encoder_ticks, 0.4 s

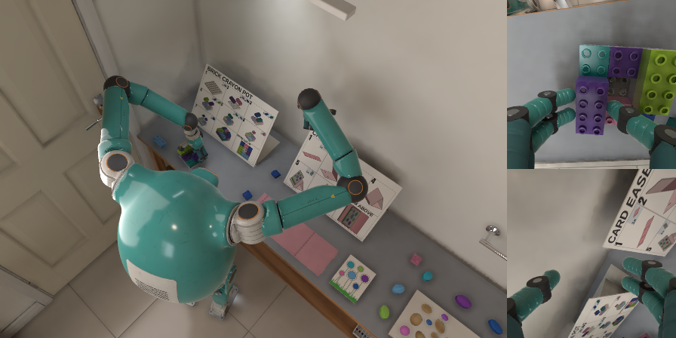R joints 89 76 -45 107 81 -94 -138, 529 -277 1167, 51 -2 -86, -85 -15 -51, 67, tips 0 -43 145, 12 41 146, -12 41 147. L joints 99 57 -112 112 85 -49 -43, 404 172 806, 2 -5 -100, 47 88 -4, 32, tips 0 25 144, 12 -25 146, -12 -25 146. Torso joints 475. Base. Camera -409 -406 2281, 49 18 -85, 38 -92 2
3063,2911,1534,3267,2967,973,481,67,0,-43,145,12,41,146,-12,41,147,3170,2693,769,3321,3010,1486,1563,32,0,25,144,12,-25,146,-12,-25,146,475,0,0,2048

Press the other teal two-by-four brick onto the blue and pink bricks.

3061,2909,1532,3266,2966,974,481,67,0,-43,145,12,41,146,-12,42,146,3223,2766,785,3392,2967,1458,1782,67,0,42,145,12,-41,147,-12,-41,146,476,0,0,2048
